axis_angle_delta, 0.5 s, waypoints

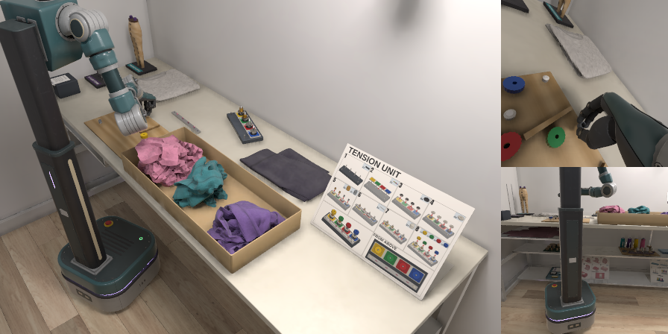R 361 -57 838, 0 0 -100, 99 12 0, 5, tips 15 37 124, 24 57 125, 6 56 125, -10 41 57, -21 41 52. Base. Camera -909 -1329 1827, 70 39 -60, 49 -87 0

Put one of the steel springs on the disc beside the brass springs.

position: 2.9 -8.9 4.8; rotation: 0.02 0.01 -1.00 6.8; gripper: 0.0; thumb: 0.2 1.1 -0.3; index: -0.1 -0.6 -0.2; middle: 0.0 -0.5 -0.2; ring: -0.1 0.1 -0.1; little: 0.0 0.0 0.0
base: 0.0 0.0 0.0
